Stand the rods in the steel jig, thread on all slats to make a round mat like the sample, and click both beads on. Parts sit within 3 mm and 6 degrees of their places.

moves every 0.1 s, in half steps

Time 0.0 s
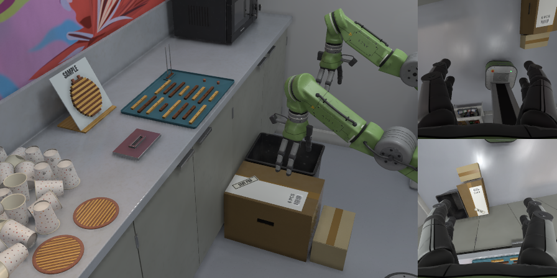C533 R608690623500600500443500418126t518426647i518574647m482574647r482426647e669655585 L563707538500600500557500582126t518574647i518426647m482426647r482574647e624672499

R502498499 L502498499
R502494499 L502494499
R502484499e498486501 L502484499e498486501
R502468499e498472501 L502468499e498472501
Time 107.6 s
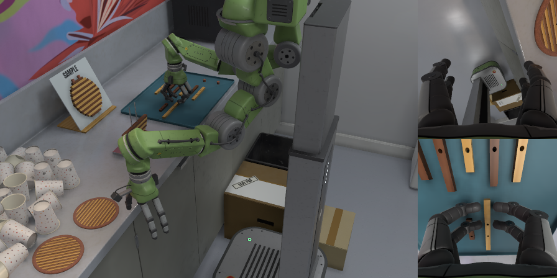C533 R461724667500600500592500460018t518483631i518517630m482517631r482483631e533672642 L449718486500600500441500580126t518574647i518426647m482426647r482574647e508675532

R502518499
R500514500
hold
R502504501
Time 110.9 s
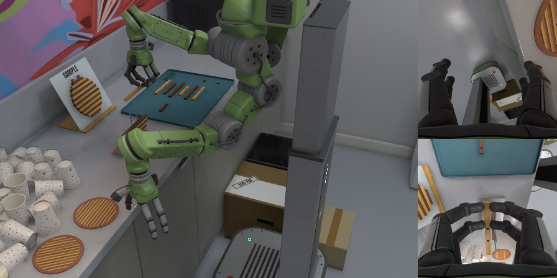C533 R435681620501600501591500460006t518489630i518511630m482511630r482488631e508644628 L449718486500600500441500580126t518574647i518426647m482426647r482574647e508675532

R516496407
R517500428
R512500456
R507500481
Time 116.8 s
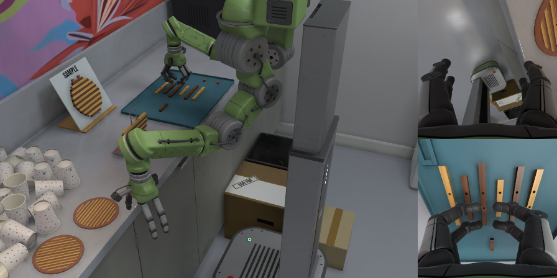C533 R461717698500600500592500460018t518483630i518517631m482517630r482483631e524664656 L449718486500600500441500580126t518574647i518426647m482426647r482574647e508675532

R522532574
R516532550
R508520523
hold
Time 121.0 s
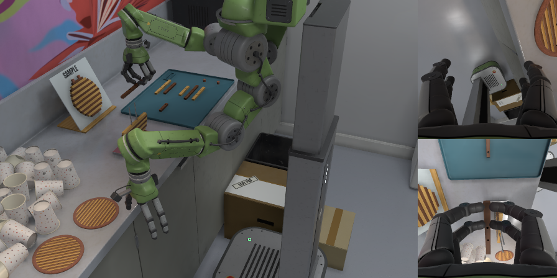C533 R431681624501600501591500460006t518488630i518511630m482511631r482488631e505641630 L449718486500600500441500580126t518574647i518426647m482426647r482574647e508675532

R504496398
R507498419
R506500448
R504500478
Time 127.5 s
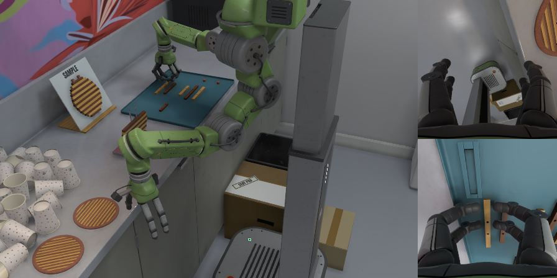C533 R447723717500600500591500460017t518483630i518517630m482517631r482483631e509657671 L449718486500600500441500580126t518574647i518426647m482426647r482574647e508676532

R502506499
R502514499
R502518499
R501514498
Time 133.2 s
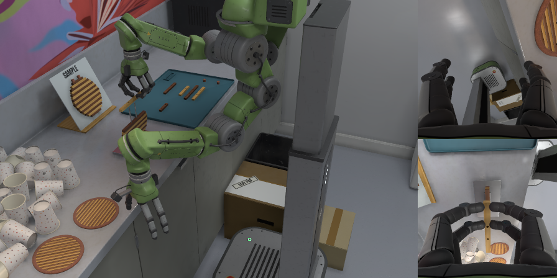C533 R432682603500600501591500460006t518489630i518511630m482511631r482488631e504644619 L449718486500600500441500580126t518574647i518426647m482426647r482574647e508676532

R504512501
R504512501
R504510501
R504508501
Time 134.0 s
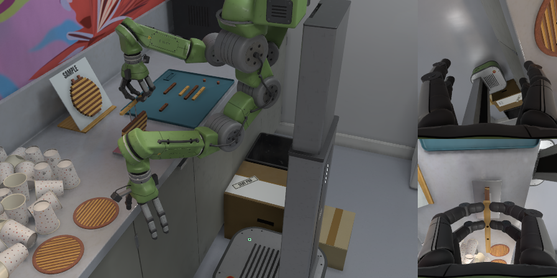C533 R432685603500600500592500460006t518489630i518511630m482511631r482488631e504646619 L449718486500600500441500580126t518574647i518426647m482426647r482574647e508676532

R502542501
R504558501
R504556501
R504546501
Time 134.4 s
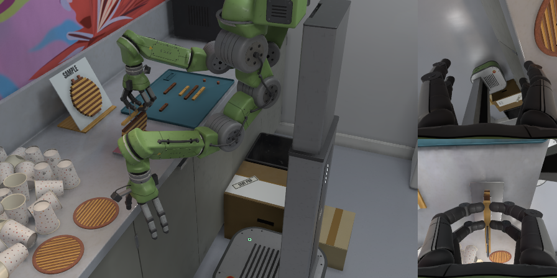C533 R433697603501600501592500460006t518489630i518511630m482511631r482488631e505654619 L449718486500600500441500580126t518574647i518426647m482426647r482574647e508676532

R504530501t500508495i500486492m500486492r500514492
R504514501t500503499i500495498m500495498r500505498
Rt500499500i500501500m500501500r500499500
Rt500498500
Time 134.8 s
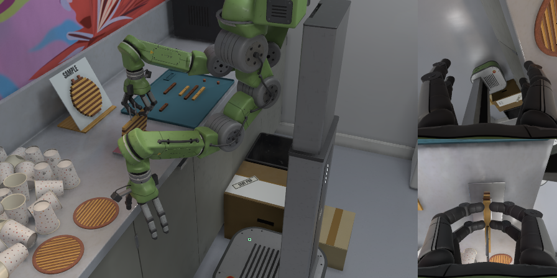C533 R433700603500600500592500460007t518488630i518511631m482511631r482488631e505657619 L449718486500600500441500580126t518574647i518426647m482426647r482574647e508676532

R501498502t500497500i500503500m500503500r500498500
Rt500497500i500503500m500503500r500497500
Rt500496500i500505500m500505500r500495500
Rr500496500
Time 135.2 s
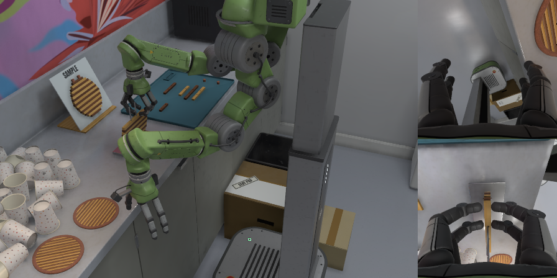C533 R432700603500600500592500460014t518484630i518515631m482515631r482485631e505657620 L449718486500600500441500580126t518574647i518426647m482426647r482574647e508676532

hold
Rr500499500
hold
hold
R513490522
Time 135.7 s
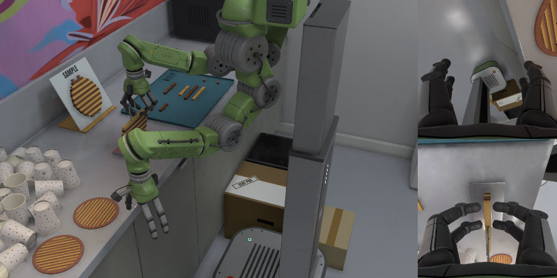C533 R433699603500600500592500460018t518483630i518517631m482517631r482483631e505657620 L449718486500600500441500580126t518574647i518426647m482426647r482574647e508676532

R523482547
R535486571
R543498586
R549510596e549504540 Le498502499
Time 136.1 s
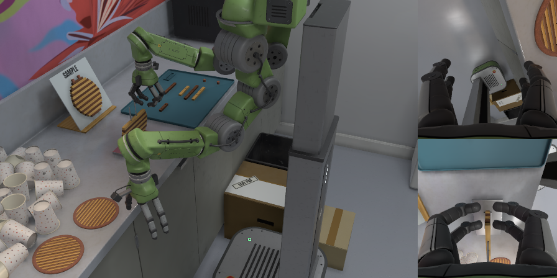C533 R440698618500600500591500460018t518483630i518517631m482517631r482483631e512658626 L449718486500600500441500580126t518574647i518426647m482426647r482574647e508676532

R549518598
R549524598
R549526598
R549524598
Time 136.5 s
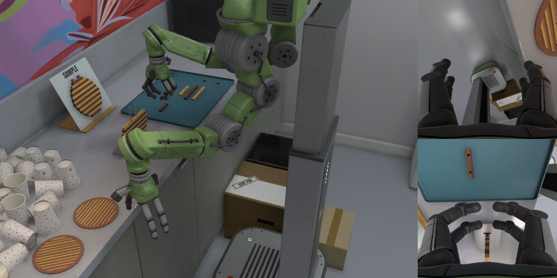C533 R449703638500600500591500460018t518483630i518517631m482517631r482483631e522661634 L449718486500600500441500580126t518574647i518426647m482426647r482574647e508676532

R549524598
R549524598
R549524598
R549524598
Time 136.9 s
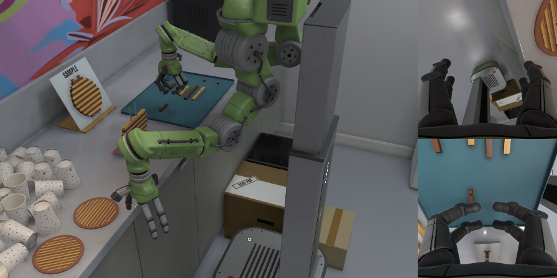C533 R459708658500600500592500460018t518483630i518517631m482517631r482483631e531664639 L449718486500600500441500580126t518574647i518426647m482426647r482574647e508676532

R549524596
R549524598
R549524598
R549524596
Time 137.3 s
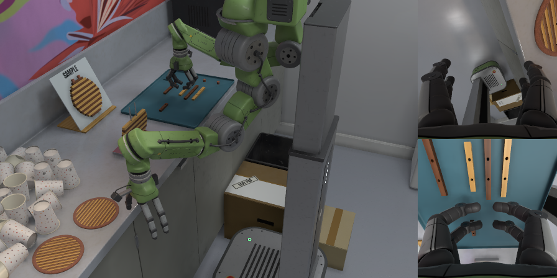C533 R469713678500600500592500460018t518483630i518517631m482517631r482483631e536666644 L449718486500600500441500580126t518574647i518426647m482426647r482574647e508676532

R547526595
R546528593
R543534588
R533534569
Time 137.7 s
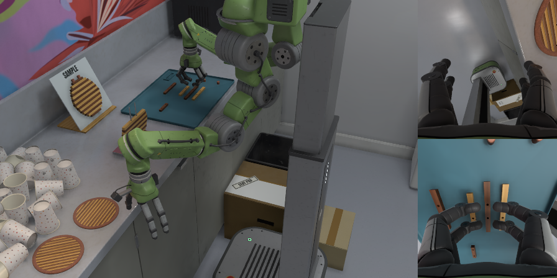C533 R477719697500600500592500460018t518483630i518517631m482517631r482483631e537668650 L449718486500600500441500580126t518574647i518426647m482426647r482574647e508676532

R523532545
R513520522
R507508506
hold
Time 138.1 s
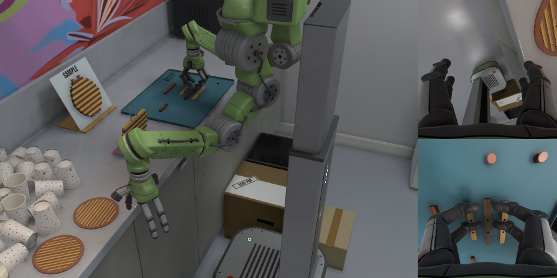C533 R480723701500600500592500460018t518483630i518517631m482517631r482483631e538670652 L449718486500600500441500580126t518574647i518426647m482426647r482574647e508676532

hold
hold
hold
R502508501e498514501
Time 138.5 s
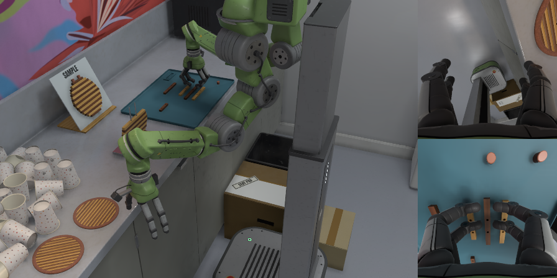C533 R480723701500600500592500460018t518483630i518517631m482517631r482483631e538670651 L449718486500600500441500580126t518574647i518426647m482426647r482574647e508676532

R502514501e498516501
R502518501e500514500
R500514500e500506500
Re500504500
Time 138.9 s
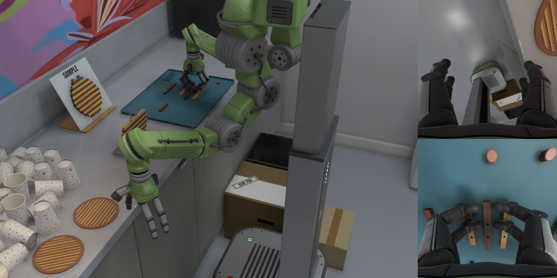C533 R480727701500600500592500460018t518483630i518517631m482517631r482483631e538673651 L449718486500600500441500580126t518574647i518426647m482426647r482574647e507677532

R502502501
hold
Rt500505501i500495500m500495500r500505500
hold
Rt500505500i500495500m500495500r500505500
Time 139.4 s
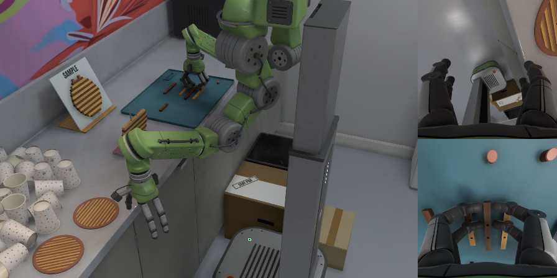C533 R480727701500600500592500460011t518486631i518514631m482514631r482486631e538673651 L449718486500600500441500580126t518574647i518426647m482426647r482574647e507677532

Rt500504500i500495500m500495500r500505500
Rt500503500i500495500m500495500r500505500
Rt500501500i500498500m500499500r500501500
Rt500502497i500494496m500494496r500506496
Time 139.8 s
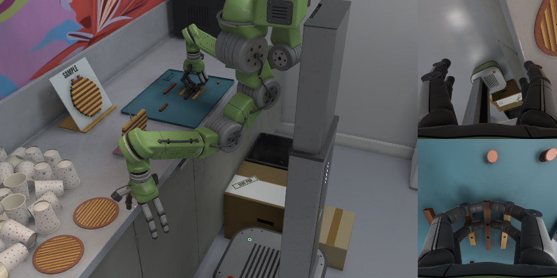C533 R480726701500600500592500460006t518489632i518511632m482511632r482489632e538673651 L449718486500600500441500580126t518574647i518426647m482426647r482574647e507677531

Ri500493495m500493495r500507495
Rt500503497
Rt500504497r500509495
Ri500492495m500492495
Rt500505497i500491495m500491495r500510495
R501486498i500491494m500490494r500511494
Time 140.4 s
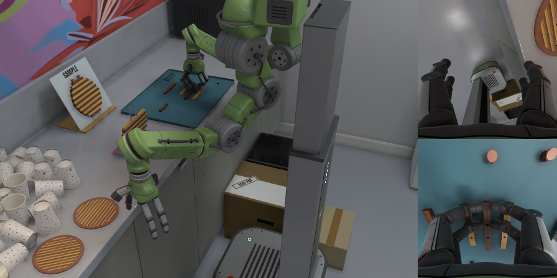C533 R480727701500600500591500460006t518488630i518510631m482511631r482488631e538673651 L449718486500600500441500580126t518574647i518426647m482426647r482574647e507677531

R498460493t500506496i500490493r500512493
R486440474t500507496i500489493m500489493r500513493
R467436444m500488492r500514492
R453442421t500508495i500487492m500487492
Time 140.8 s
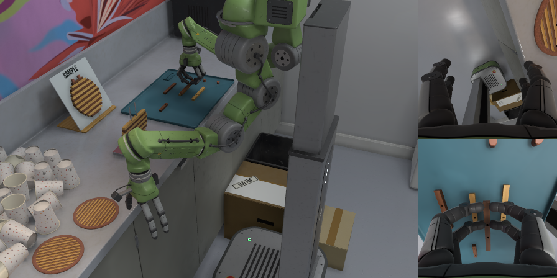C533 R475715694500600501592500460006t518488630i518511631m482511631r482488631e537669650 L449718486500600500441500580126t518574647i518426647m482426647r482574647e507677532

R447448411m500486492r500515491
R446452409t500509494i500486491m500486491r500516490
R446452409i500485490m500485490
R445450411t500510494i500484490m500484490r500517489
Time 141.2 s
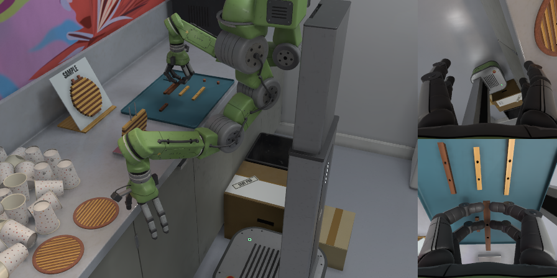C533 R463705675500600501592500460006t518488630i518511631m482511631r482488631e532664645 L449718486500600500441500580126t518574647i518426647m482426647r482574647e507677532

R445450411
R447452409t500511493i500483489m500483489r500519488
R447452409
R447450411
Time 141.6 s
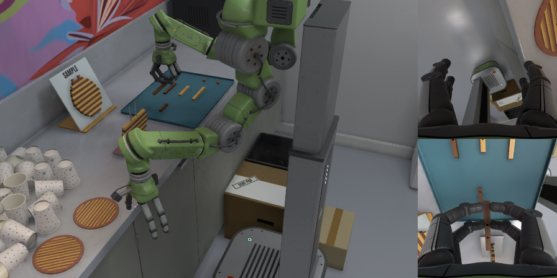C533 R451695656501600501591500460006t519488630i518511631m482511631r482488631e524658641 L449718486500600500441500580126t518574647i518426647m482426647r482574647e507677532

R445450411e453454475 Le500502500
R447450409
R447450409
R454456407
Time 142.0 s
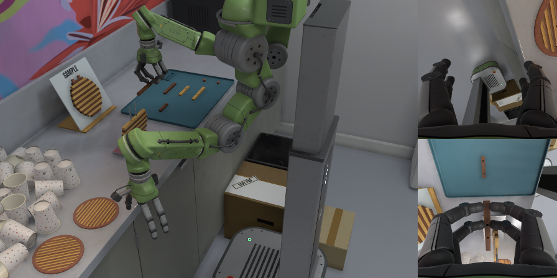C533 R440686637501600501591500460006t519488630i518511631m482511631r482488631e514649635 L449718486500600500441500580126t518574647i518426647m482426647r482574647e507677531

R462460401
R478470395
R498480390
R512492400
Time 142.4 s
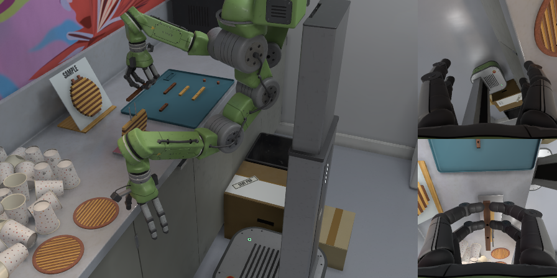C533 R436680615501600501591500460006t519488630i518511631m482511631r482488631e508644626 L449718486500600500441500580126t518574647i518426647m482426647r482574647e507677532

R517496420
R515500450
R510500480
hold
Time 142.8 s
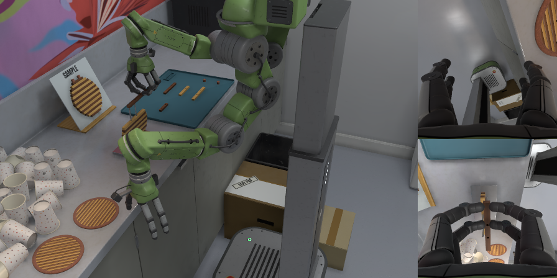C533 R438680606500600501591500460006t519488630i518511631m482511631r482488631e508644621 L449718486500600500441500580126t518574647i518426647m482426647r482574647e507677532

R501500502
hold
hold
R492498492
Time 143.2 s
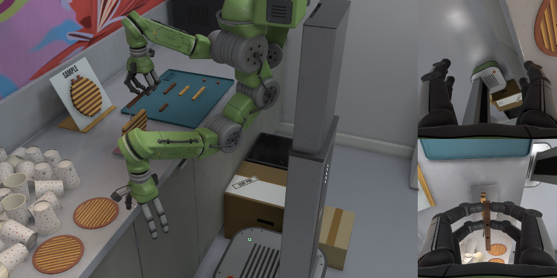C533 R437681606500600500591500460006t519488630i518511631m482511631r482488631e508645621 L449718486500600500441500580126t518574647i518426647m482426647r482574647e507677532

R482498483e476490489
R478500482e474488489
R483504487e482492491
R489506493e489498495
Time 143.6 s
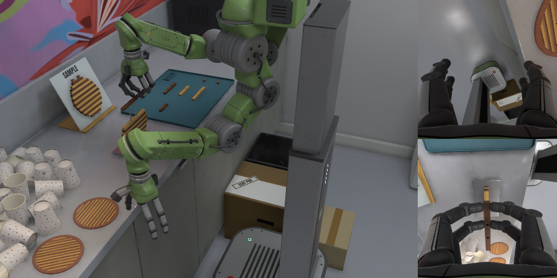C533 R433682602501600501592499460006t519488630i518511631m482511631r482488631e504643619 L449718486500600500441500580126t518574647i518426647m482426647r482574647e507677532

R497506497i500482488r500519487e495500497
R502510499e498504499
R504512501e500504500
R504512501e500504500
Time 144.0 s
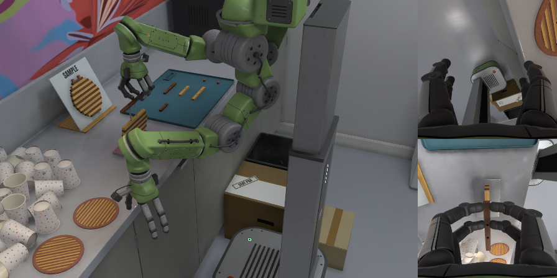C533 R432684602500600501592500460006t519488630i518511631m482511631r482488631e504643619 L449718486500600500441500580126t518574647i518426647m482426647r482574647e508677532

R502510501e500502500
Re500502500
hold
hold
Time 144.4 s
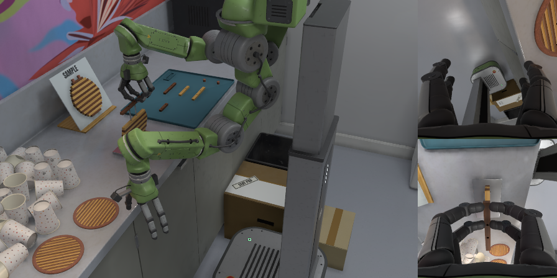C533 R432685602500600501592500460006t519488630i518511631m482511631r482488631e504644619 L449718486500600500441500580126t518574647i518426647m482426647r482574647e507677532

R504516501
R504536501
R504548501
R503546503
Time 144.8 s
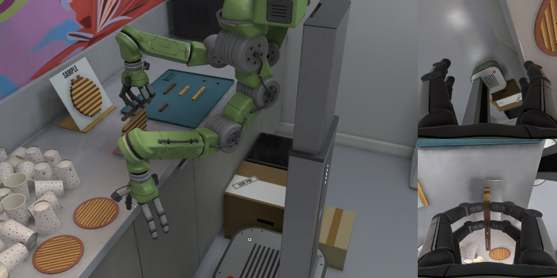C533 R432692602500600501591500460006t519488630i518511631m482511631r482488631e505648619 L449718486500600500441500580126t518574647i518426647m482426647r482574647e507677532

R503538503
R504526501t500508495i500486491m500486492r500515491
R502512501t500503498i500495497m500495497r500506497
Rt500499500i500501500m500501500r500499500
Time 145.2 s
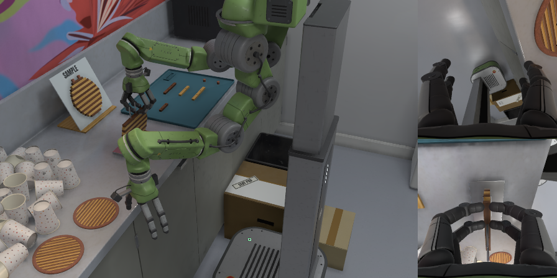C533 R432697602500600500592500460006t519488630i518511631m482511631r482488631e505652619 L449718486500600500441500580126t518574647i518426647m482426647r482574647e507677532

Rt500498500
R504498501t500497500i500502500m500502500r500497500
Rt500496500i500505500m500505500r500496500
Rt500496500i500506500m500505500r500496500
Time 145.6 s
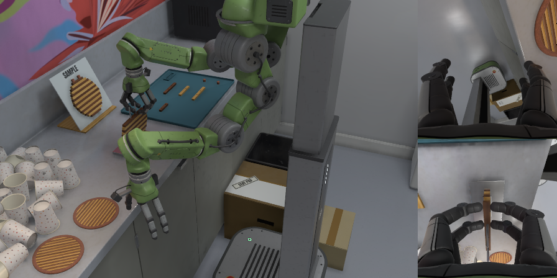C533 R432697602500600500591500460013t518485630i518513631m482514631r482485631e505652619 L449718486500600500441500580126t518574647i518426647m482426647r482574647e507677532

hold
Rt500499500
Ri500501500m500501500
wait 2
R512490524
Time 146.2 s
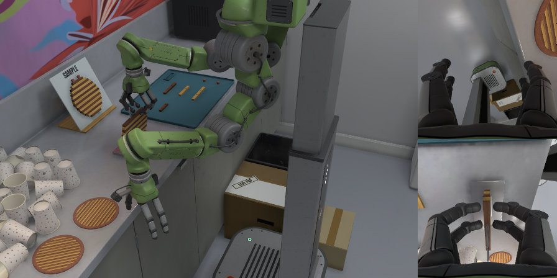C533 R432697602500600500591500460018t518483630i518517631m482517631r482483631e505652619 L449718486500600500441500580126t518574647i518426647m482426647r482574647e507677532

R525484548
R537486572
R546496585
R552510592
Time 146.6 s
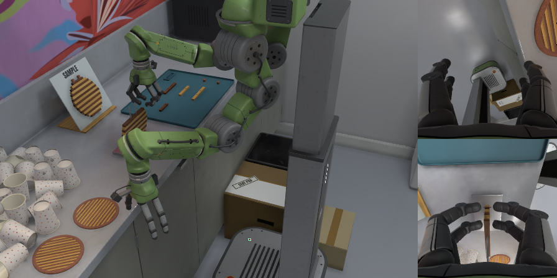C533 R438695615500600500591500460018t518483630i518517631m482517631r482483631e512653625 L449718486500600500441500580126t518574647i518426647m482426647r482574647e507677532

R558522594
R558528594
R558528594e556514531 Le498502499
R558528594
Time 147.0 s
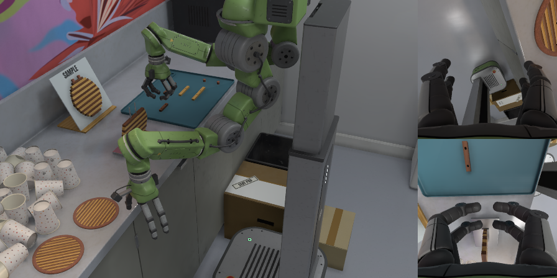C533 R450700634500600500591500460018t518483630i518517631m482517631r482483631e524658633 L449718486500600500441500580126t518574647i518426647m482426647r482574647e507677531

R558528594e549522525
R558528594e544526522
R558528594
R558526594
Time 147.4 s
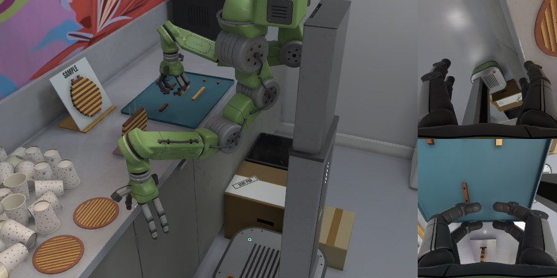C533 R461706653500600500591500460018t518483630i518517631m482517631r482483631e535662638 L449718486500600500441500580126t518574647i518426647m482426647r482574647e507678531

R558528594e533524517 Le500498500
R558528594e527524515
R558528592
R556526592
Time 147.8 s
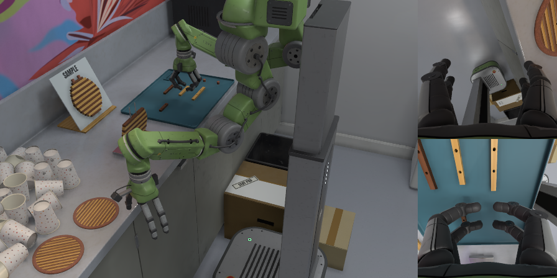C533 R473712672500600500592500460018t518483630i518517631m482517631r482483631e541666641 L449718486500600500441500580126t518574647i518426647m482426647r482574647e507678531

R556528592
R555532589
R552534584
R540536567
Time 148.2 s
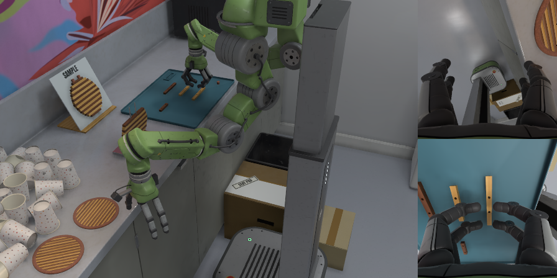C533 R484718690500600500592500460018t518483630i518517631m482517631r482483631e544669645 L449718486500600500441500580126t518574647i518426647m482426647r482574647e507678531

R527534545
R515522521
R507508506
hold
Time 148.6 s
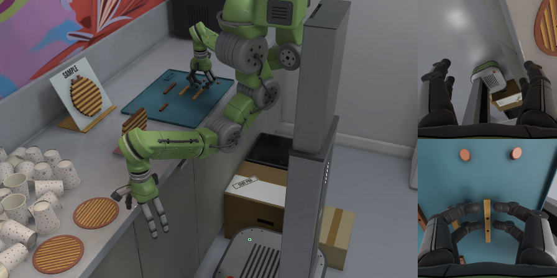C533 R487723696500600500592500460018t518483630i518517631m482517631r482483631e545671646 L449718486500600500441500580126t518574647i518426647m482426647r482574647e507678531

hold
hold
hold
R500506500
